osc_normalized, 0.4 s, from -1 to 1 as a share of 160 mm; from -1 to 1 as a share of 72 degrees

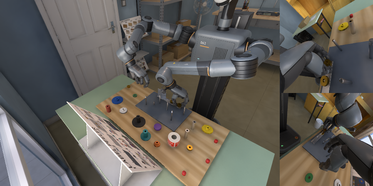R 527 -246 134, 0 0 -100, -15 99 0, 45, tips 17 16 124, 26 78 125, 6 78 124, -13 41 66. L 451 -4 46, 0 0 -100, 57 -82 0, 24, tips 18 -27 123, 25 -68 125, 6 -67 124, -13 -41 58. Base. Camera 1032 287 662, -52 -57 -64, -70 71 -6

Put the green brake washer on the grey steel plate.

[0.000, 0.000, 0.000, 0.000, 0.000, 0.000, 0.05, 0.000, 0.000, 0.000, 0.000, 0.000, 0.000, 0.000, 0.000, 0.000, 0.000, 0.000, 0.000, -0.004, 0.004, 0.001, -0.002, -0.002, 0.605, 0.40, -0.007, 0.017, 0.000, 0.000, 0.000, 0.000, 0.000, -0.008, 0.000, 0.000, 0.009, 0.034, 0.000, 0.000, 0.000]
